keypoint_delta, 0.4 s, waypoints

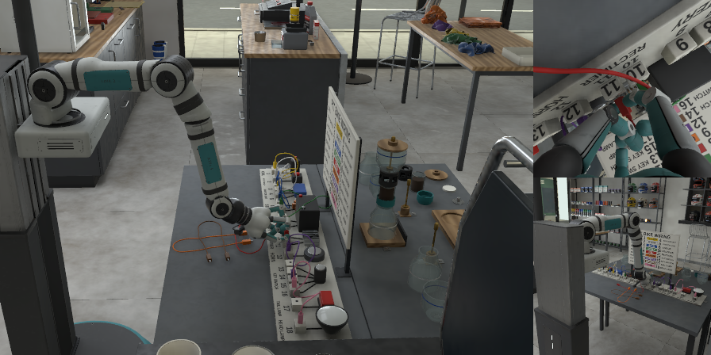R 78 968 1579, 82 54 22, 52 -84 13, 39, tips 0 28 99, 11 -1 142, 16 21 108, -16 21 108, -12 0 142. Base. Camera 1022, 1 44 90, 100 -2 0

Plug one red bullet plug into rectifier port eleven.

R500502502502496499498504498t500500501i509496500m500500500r500500501l491496500 B500500500
